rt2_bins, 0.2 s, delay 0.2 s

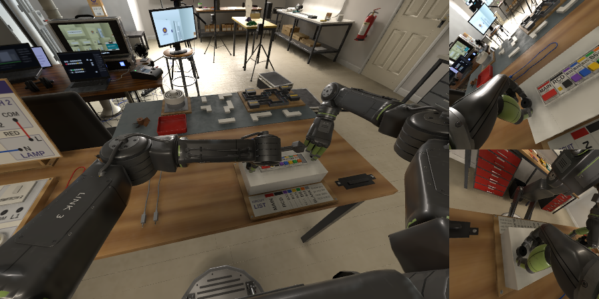R 457 -422 97, 0 1 -100, -83 56 1, 12, tips 15 30 124, 15 68 126, 6 44 74, -10 41 66, -21 39 59. L 444 -162 96, 1 0 -100, -100 -3 -1, 10, tips 16 -29 124, 15 -63 125, 7 -43 72, -10 -41 64, -21 -39 58. Camera 104 -16 562, 68 -11 -73, -16 -99 0

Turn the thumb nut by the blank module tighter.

0 127 127 128 127 129 54 255 129 134 125 130 123 126 128 128 127 128 128 127 129 128 128 128 127 128 129 128 75 255 128 128 128 128 128 128 128 128 127 128 128 128 128 128 127
